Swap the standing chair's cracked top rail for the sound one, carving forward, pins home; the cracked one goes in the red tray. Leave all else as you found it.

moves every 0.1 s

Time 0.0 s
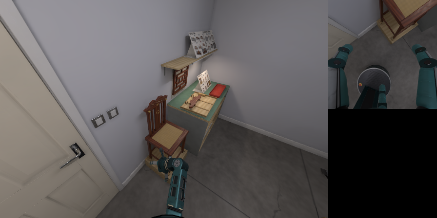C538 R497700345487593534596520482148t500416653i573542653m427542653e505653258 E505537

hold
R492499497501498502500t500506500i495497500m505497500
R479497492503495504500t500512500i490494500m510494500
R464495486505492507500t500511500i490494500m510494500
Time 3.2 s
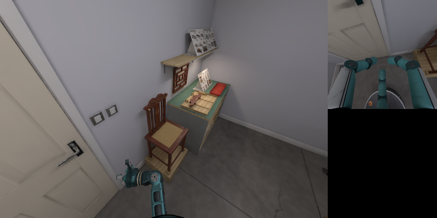C538 R439684325436567537577555533030t500477653i520512652m480512653e500654244 E505537

Re500515501
Re500517501
Re500518502
Re500519502
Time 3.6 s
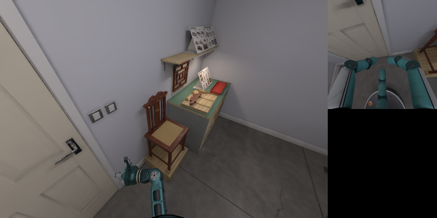C538 R439677324436567537577555533030t500477653i520512652m480512653e500654244 E505537

Re500519503
Re499520504
Re499521504
Re499522505
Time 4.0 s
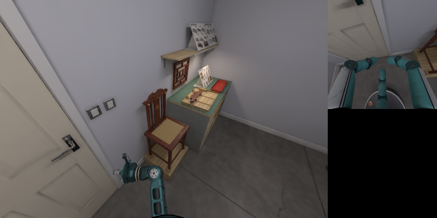C538 R439668324436567537577555533030t500477653i520512652m480512653e500654245 E505537

R500499500e499522506
Re499522507
Re499521508
Re499521508
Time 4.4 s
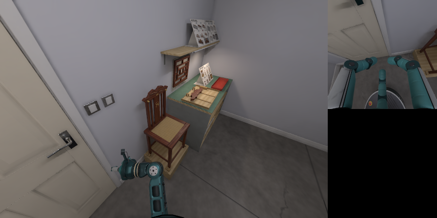C538 R439659324436567537577555533030t500477653i520512652m480512653e499653248 E505537

Re499521509
Re498521510
Re498520511
Re498520511
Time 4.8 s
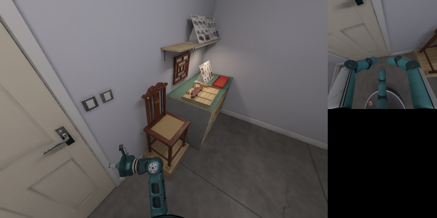C538 R439650325436567537577555533030t500477653i520512652m480512653e499653252 E505537

Re498520512
Re498520513
Re498519514
Re498518514
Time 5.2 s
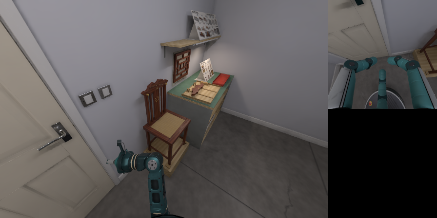C538 R439641325436567538577555533030t500477653i520512652m480512653e498652257 E505537

Re498518515
Re498518516
Re497518517
Re497517517
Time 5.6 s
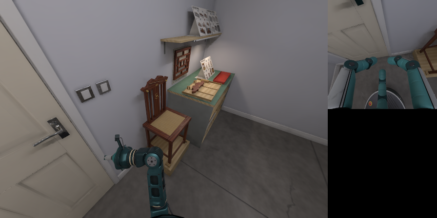C538 R439632324436567537577555533030t500477653i520512652m480512653e497650264 E505537

Re497516517
Re497515518
R500501500e497515518
Re497514519
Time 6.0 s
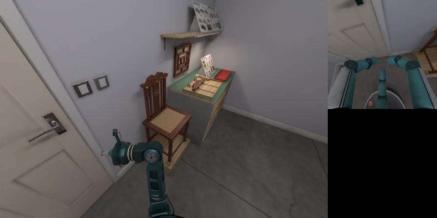C538 R439623324436567538577555533030t500477653i520512652m480512653e496648271 E505537

Re497512518
Re497510516
Re498508513
Re498507511
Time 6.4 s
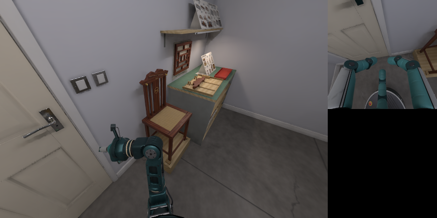C538 R439616324436567537577555533030t500477653i520512652m480512653e494646278 E505537

Re498506510
Re499505508
Re499504507
hold
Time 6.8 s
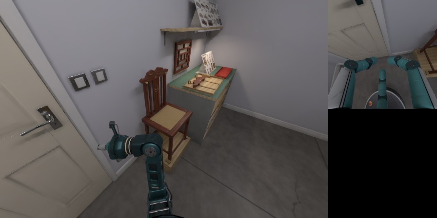C538 R439613324436567537577555533030t500477653i520512652m480512653e494644282 E505537

Re499503504
R500501500
hold
hold
hold
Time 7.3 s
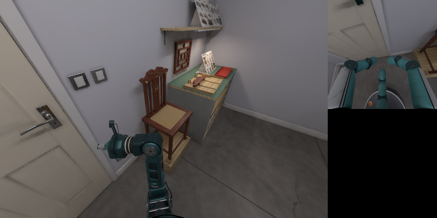C538 R439612324436567537577555533030t500477653i520512652m480512653e494644283 E505537

B504500495
B512500485
B522499472
R501501503 B531499460
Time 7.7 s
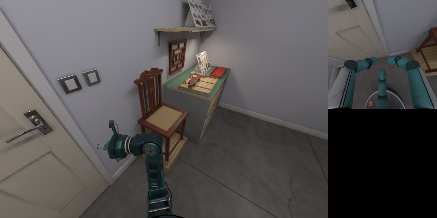C537 R439612325436567538577555533030t500477653i520512652m480512653e493644282 E505537

B540498451
B547498442
B553497433
R501500502 B558496426
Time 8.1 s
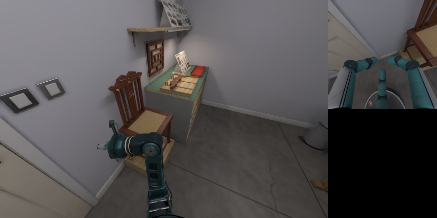C537 R439612325436567538577555533030t500477653i520512652m480512653e494644284 E505537

B562495421
R502500501 B565495419
B566495419
B565495420
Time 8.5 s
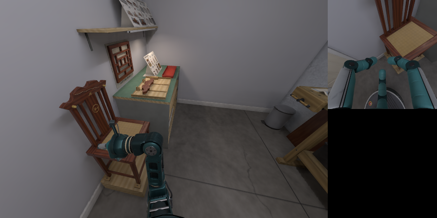C538 R440612325436567537577555533030t500477653i520512652m480512653e492644280 E505537

B563495422
B559496427
B554496433
R500500499 B547497441
